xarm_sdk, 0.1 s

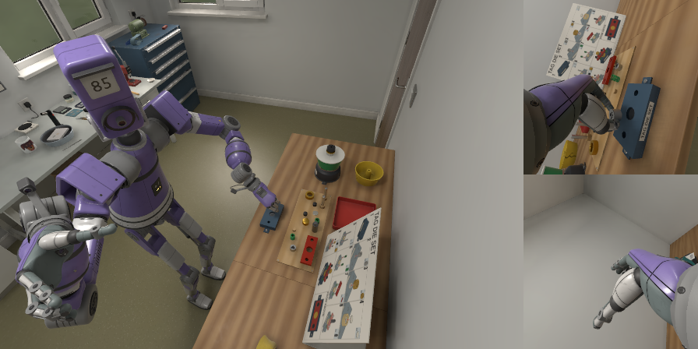R 410 -429 667, 97 20 16, 19 -98 8, 96, tips 15 -12 123, 21 106 124, 4 106 125, -13 107 122. L 480 167 55, 35 30 -89, -80 59 -12, 11, tips 15 -28 124, 15 -63 125, 6 -45 63, -10 -43 55. Base. Camera 728 -493 1009, -28 63 -72, 94 34 -7
right.set_servo_cartesian([409.8, -428.5, 667.0, 24.6, -79.6, 166.9])
right.set_gripper_position(850)
right.move_thumb(14.9, -12.0, 123.1)
right.move_index(21.1, 105.6, 124.2)
right.move_middle(3.9, 106.3, 125.3)
right.move_ring(-12.5, 106.7, 121.6)
left.set_servo_cartesian([479.9, 167.0, 55.1, -172.1, 26.5, -122.8])
left.set_gripper_position(96)
left.move_thumb(15.0, -28.0, 124.1)
left.move_index(15.2, -62.7, 125.3)
left.move_middle(6.2, -45.0, 63.0)
left.move_ring(-10.0, -43.1, 55.3)
base.move(0.0, 0.0, 0.0)

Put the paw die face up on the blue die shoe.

right.set_servo_cartesian([409.7, -428.5, 666.8, 24.6, -79.6, 166.8])
left.set_servo_cartesian([471.8, 159.1, 53.8, -176.7, 32.4, -129.6])
left.set_gripper_position(0)
left.move_thumb(16.1, -39.2, 121.3)
left.move_index(16.6, -52.2, 122.3)
left.move_middle(6.2, -45.1, 63.0)
left.move_ring(-9.9, -42.3, 55.9)
base.move(0.0, 0.2, 0.0)
